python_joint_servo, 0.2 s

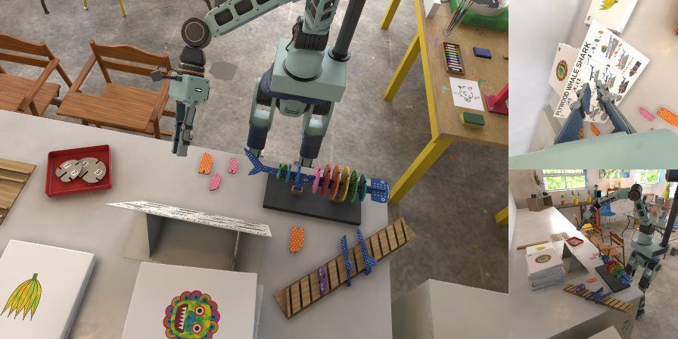R joints -6 28 -60 100 75 53 -38, 584 -303 329, 70 -2 -72, -55 -66 -52, 15. Torso joints 425. Base. Camera 1120 -94 1100, -55 -1 -83, -15 98 9
arm.servo_j([-0.105, 0.494, -1.047, 1.748, 1.315, 0.928, -0.663])
arm.gripper.move(0.015)
torso.move(0.425)
base.move(0.000, 0.000, 0.000)

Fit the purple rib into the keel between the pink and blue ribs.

arm.servo_j([-0.242, 0.482, -1.085, 1.710, 1.188, 0.944, -0.632])
arm.gripper.move(0.014)
torso.move(0.426)
